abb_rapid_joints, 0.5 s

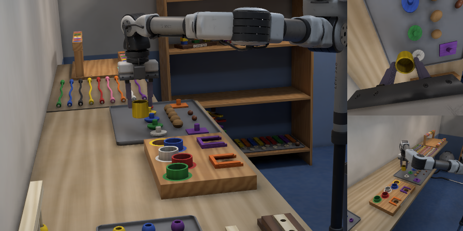R joints -42 99 91 93 81 88 39, 782 -44 100, 1 0 -100, -100 0 -1, 47. Torso joints 670. Base. Camera 920 1574 481, -14 -96 -25, -99 15 -5
MoveAbsJ [-42.3,99.2,90.9,93.5,81.4,88.4,38.9], vmax, fine, tool0;
g_MoveTo 46.9;
Set_torso [669.8];
Set_base [0.0,0.0,0.0];

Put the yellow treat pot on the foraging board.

MoveAbsJ [-57.1,99.5,90.0,97.3,81.2,89.1,49.8], vmax, fine, tool0;
g_MoveTo 36.9;
Set_base [-0.1,0.1,0.0];
